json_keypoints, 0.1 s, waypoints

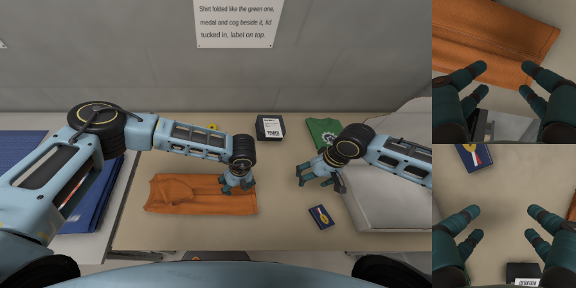R 366 -331 125, 0 0 -100, 0 100 0, 58, tips 19 -37 131, 19 37 131, -19 37 131, -19 -37 131. L 351 -71 102, 0 -2 -100, 28 -96 2, 43, tips 19 29 131, 19 -29 131, -19 -30 131, -19 29 131. Base. Head 0 54. Camera 126 -3 670, 58 0 -81, 0 -100 0
{"right": {"points": [365.7, -331.4, 245.0, 365.4, -370.5, 125.0, 365.7, -292.1, 125.1], "thumb": [18.7, -37.4, 131.2], "index": [18.6, 37.1, 130.9], "middle": [-18.6, 37.1, 130.9], "ring": [-18.6, -37.2, 131.0]}, "left": {"points": [350.6, -68.3, 222.1, 359.4, -101.1, 102.8, 341.6, -41.2, 101.4], "thumb": [18.9, 29.3, 130.9], "index": [18.6, -29.4, 130.8], "middle": [-18.6, -29.6, 130.8], "ring": [-18.6, 29.3, 131.1]}, "base": [0.0, 0.0, 0.000], "head": [0.000, 0.949]}

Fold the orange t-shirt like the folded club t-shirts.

{"right": {"points": [365.8, -331.5, 245.0, 365.5, -370.6, 124.9, 365.8, -292.1, 125.0], "thumb": [18.7, -37.2, 131.3], "index": [18.6, 36.3, 131.0], "middle": [-18.6, 37.5, 130.9], "ring": [-18.6, -36.3, 131.0]}, "left": {"points": [355.6, -101.0, 196.9, 362.1, -138.1, 78.8, 350.7, -77.1, 75.4], "thumb": [18.9, 28.7, 131.0], "index": [18.6, -29.7, 130.9], "middle": [-18.6, -29.3, 130.8], "ring": [-18.6, 28.7, 131.1]}, "base": [-0.2, 0.0, 0.000], "head": [-0.001, 0.946]}
